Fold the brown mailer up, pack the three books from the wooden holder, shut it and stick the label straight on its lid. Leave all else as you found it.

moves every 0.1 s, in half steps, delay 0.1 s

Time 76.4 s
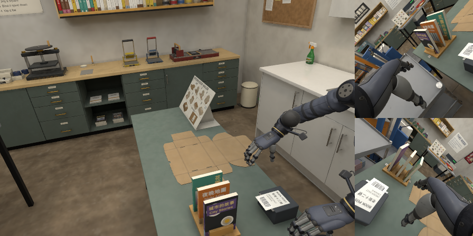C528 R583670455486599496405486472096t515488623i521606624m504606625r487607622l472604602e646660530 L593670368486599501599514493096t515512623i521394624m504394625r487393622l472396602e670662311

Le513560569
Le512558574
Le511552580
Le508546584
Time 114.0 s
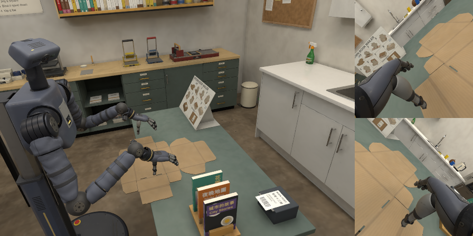C528 R471697485515599509585483549096t515488623i521606624m504606625r487607622l472604602e389681418 L438697580517599502402517488096t515513623i521394624m504394625r487393622l472396602e331680584

hold
hold
hold
hold
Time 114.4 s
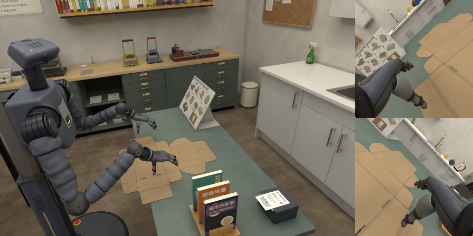C528 R471696485515599509585483549096t515488623i521606624m504606625r487607622l472604602e389681418 L438697580517599502402517488096t515513623i521394624m504394625r487393622l472396602e331680584

R465506523500506500500t500504501i500496501m500496500r500496500l500497502 L519498505485498498500t500496501i500504501m500504500r500504500l500503502
R432514546500512500500t500509501i500491501m500491500r500491500l500494504 L539500511469496495500t500491501i500509501m500509500r500509500l500507504
R417518557498514501500t500504501i500498501m500499500r500494500l500496502 L550500517462494495500t500489501i500513501m500512500r500512500l500509504
R418516558498514501500t500514502i500493501m500495500r500493500l500495503 L547500516462494495500t500486500i500512500m500512500r500512500l501509504
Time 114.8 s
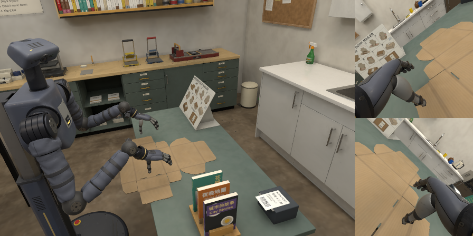C528 R462698491515599508588483544091t515494624i521599626m504600625r488600622l472600605e383684422 L443697581519597488403517483090t515506624i521402626m504400625r488400622l472400605e334680584

R417516557498514501500t500506500i500493500m500493500r500495500l500498501e458512527 L548498513464494494500t500487500i500511500m500512500r500512500l501508503
R418518554500514500500t500510500m500488500r500492500l501495503e481504507 L547498512464494494500t499487500i500511500m500512500r500512500l500511502
R420518553500514500500t500507499i500497498m500488500r500488500l501493503e491502508 L549500512464494494500t500486500i500511500m500512500r500512500l500516501
R423522554499514503500t500510500i500494499m500488500r500488500l501491503e498502513 L548502513465494496500t500487500i500511500m500512500r500512500l500513500
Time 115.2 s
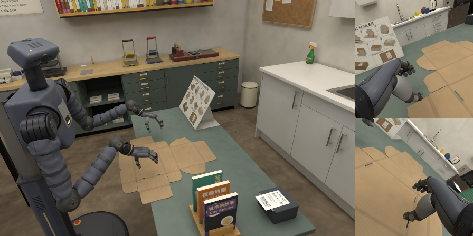C528 R444702503516599506592483535073t515504625i521592626m504592625r488592622l472595607e374687428 L454696583524590463404515475058t515490624i521417626m504416625r488416622l473414609e342680584

R440534548500512504500t500503500i500490500m500495500r500495500l500489501e514498508 L549502515465494496500t500490500i500512500m500512500r500512500l500512500
R462550534499508505500t500503500i500490500m500495500r500496500l500495500e512498504 L550506514464494494500t500498500i500505500m500505500r500505500l500506500
R486552515500504500500t500502500i500496500m500497500l500497500e499500498 L564518513466494495500t500498500i500506500m500505500r500505500l500505500
R499542505502500492500t500503500i500498500m500497500l500499500 L573534510470494497500t500497500i500506500m500505500r500505500l500505500
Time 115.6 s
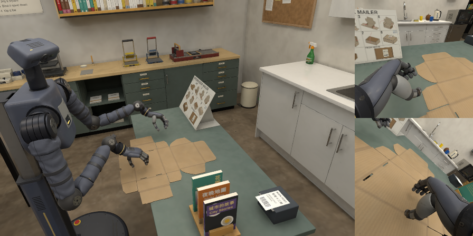C528 R433710512514599504595485527057t515510625i521581626m504583625r488583622l473584609e375687430 L465697585529576441406511468037t515480624i521428626m504428625r488427622l472428609e352678583

R500530500505500481500t500501500i500499500m500499500 L581550510482496497500m500505500r500505500l500505500
R496518498509500472500t501508499i500494499m500498499 L575560509t500496500i500506500m500505500r500505500l500505500
R493512497510500466500t501516498i500491499m500496499 L547542504t500495500i500506500m500505500r500505500l500505500
R495512496509500469500t501517498m500495499 L519518496i500506500m500505500r500505500l500505500
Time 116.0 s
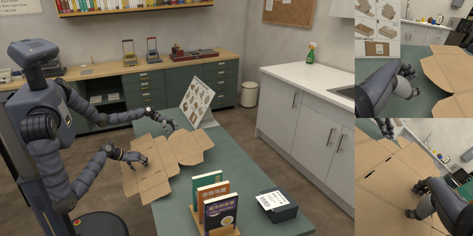C528 R433715512530595508591469526051t515513624i521578625m504580625r488581622l473583609e371687426 L481707587531567433407508465026t515476624i521436626m504434625r488434622l472434609e369673581

R497510499505498481500t501511499i500497500m500498500 L514504466t500495500i500506500m500505500r500505500l500505500
Rt501506499i500501500m500501500 L524504434t500495500i500506500m500505500r500505500l500505500e502508480
Rt500498501i500503501 L532504418t500495500i500507500m500505500r500505500l500505500e503504486
Rt500496501i500504501m500502501 L531502416t500495500i500507500m500505500r500505500l500505500e507500491
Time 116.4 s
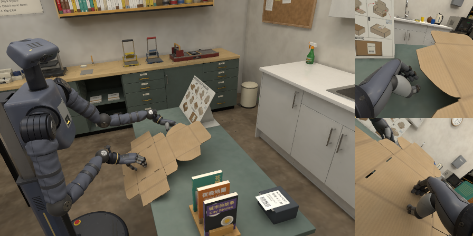C528 R433715512541591512587458525037t515523623i521573625m504577624r488581622l473583609e367686423 L485708578531568434407509465013t515470624i521443626m504440626r488440622l472441609e372673578

Rt500495501i500505501 L532494418t500495500m500505500r500505500l500505500e512496493
R503506498498502501500t500494500i500505500 L532492425t500495500m500506500r500505500l500504500e517496485
R506506499496502512500m500501500 L521492453t500495500i500502499m500505500r500505500e513498487
R509504499494500525500t499495501 L508498481t500495500
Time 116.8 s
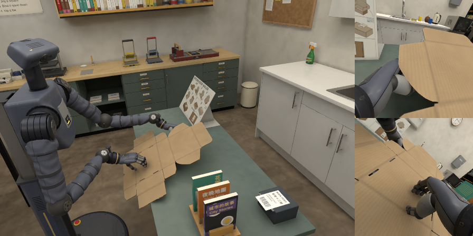C528 R433715512540591511587458525043t516520624i520577625m504578625r488581622l473583609e367686423 L491707561531568434407509465001t515464625i521449626m504447626r488446622l472446609e374672576

R512504500492500530500i500503500 Lt500495500
R511506503491500531500 L503502501t500497499i500502499m500501499
R510510501489500532500t500498500i501504501m500502501 L503500501t501487495i499507497m500504498
R510512501489498532500m500503501e536500525 L502496499t502478491i499512495m500506497
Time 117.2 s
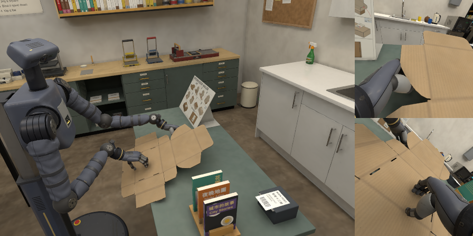C528 R434714512522597507594477526047t515515625i520577624m504578624r488581622l473583609e370687427 L492707560532568434407509465000t515460624i521449625m504450625r488449622l472447609e375672575

R507516500493498523500i501505501e528498516 L500496500t502488496i499507498m500503499
R503502501500500500500i501506501m500504501e497500499 L503504501500500500500t501499499i500502499m500500501
Ri501507502
Ri501507501m500504501 Li500502499m500500499
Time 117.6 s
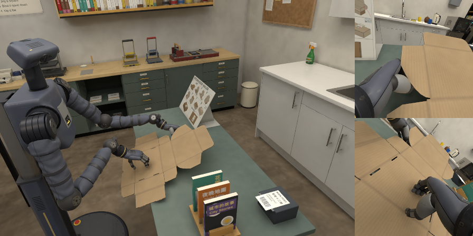C528 R434713512515599505595484526051t515514625i521579625m504580625r488581622l473583609e374687430 L492707560532568433407509465000t514459624i521449626m504451625r488449622l472447609e375672575

Lm500500499
Ri501506500m500502501
Ri501506500
R504514500496500509500e519498500
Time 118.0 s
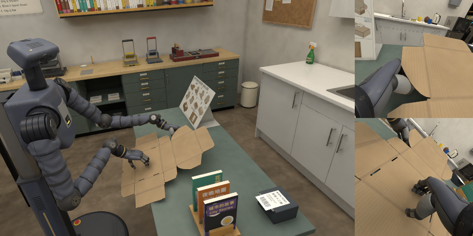C528 R434713513515599505595484527052t515514624i521580626m504581625r488581622l473583609e373687430 L492706560532568433407509465000t515459623i522449626m504450625r488449622l472447609e375672575

R506524499492498519500m500501501e540494501 L501500502
R508528498491498524500e544494506 L496474500501500502500t501496499i499504499e491500517
R507530496490500527500e532496514 L489436497499500503500t502487496i499508497m501503499e482500527
R502532496491500524500 L474418492496504505500t503481493i498512495m501505498
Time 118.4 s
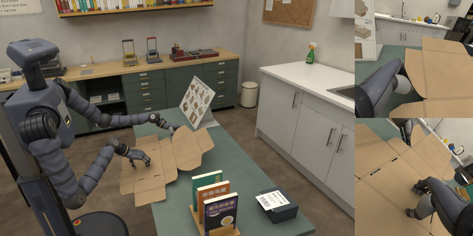C528 R435714513507600503596493527052t515514624i522580625m504580625r488581622l473583609e380686430 L490703560531568434407508465000t514459623i521449626m504450625r488449622l472447609e374672576

L457424486492510507500t504479491i499513494
Ri500505501 L442438481491512508500t504477489i499515493m500506496
L430454477489514509500t505475487i498516492m500507496
Rt500499500 L420478471487516510500t505474486i497519491m501509495r500504500l501504500
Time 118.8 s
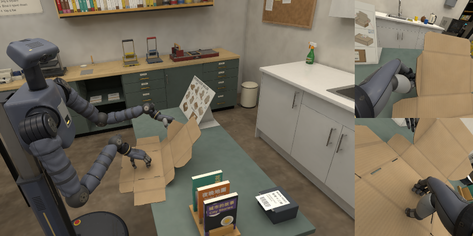C528 R435714513502600501596498527052t515514624i521581625m504581625r488581622l473583609e382686432 L479687558525566429405503470000t513455622i519448626m504450625r488449622l472447609e367673582

L414500473486516511500i500519491m501508496r500500499l500502500
Ri500503500m501500501 L413522468487516513500t505476487r500499500l500499500
L417536471487516510500r500498500
Rt500498500 L420544476492512507500i497516492
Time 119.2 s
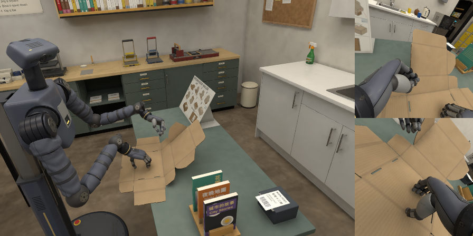C528 R435714513501600501596499527052t515515624i521582626m504582625r488581622l473583609e382686433 L461687551513560421402494480000t514453622i523451625m504450625r488449621l472448609e355676586

Ri500502500 L422548479496506505500
Rt500497500m501499501 L430544481
L442538486498502501500t505481490i499515493m501507496
R497530495t500497501m501499502 L489508502t504490495i501510496m500504498
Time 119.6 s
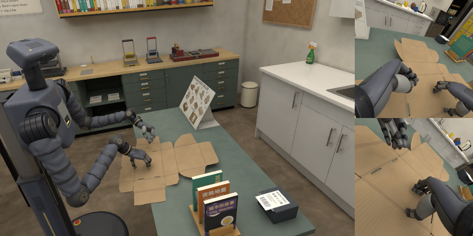C528 R435714513500600501596499527052t515514624i521582625m504582625r488581622l473583609e382686433 L444696547508559419402491484000t513453622i520449625m504450625r488449622l472447609e339680585

Ri500501500 L548470522t502498498i501505498m500502499
L585450537502498499500t501505500i500501500m499500500
Ri499500500m501498501 L593452542505494497500i499500500
L590458549509490495500
